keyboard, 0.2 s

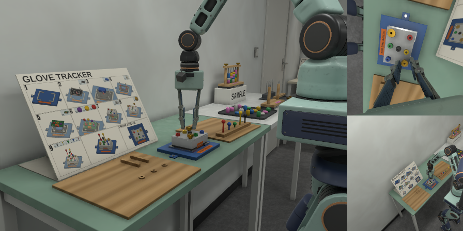R 54 245 992, 0 100 -1, -99 0 12, 27. Base. Camera 1147, 0 22 98, 100 -1 0

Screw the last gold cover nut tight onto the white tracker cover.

> d1 s1 q26
